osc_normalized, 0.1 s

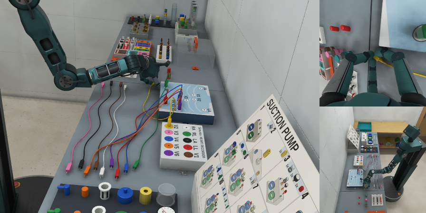R 600 144 30, 42 41 -81, -58 -57 -58, 6, tips 0 -5 150, 12 7 151, -13 8 152. Base. Camera 242 -1289 705, 23 85 -48, 97 -22 9

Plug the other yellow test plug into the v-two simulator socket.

[-0.001, 0.000, 0.022, 0.000, 0.000, 0.000, 1.00, 0.000, 0.010, -0.006, -0.006, -0.005, -0.004, 0.010, -0.006, -0.003, 0.000, 0.000, 0.000]
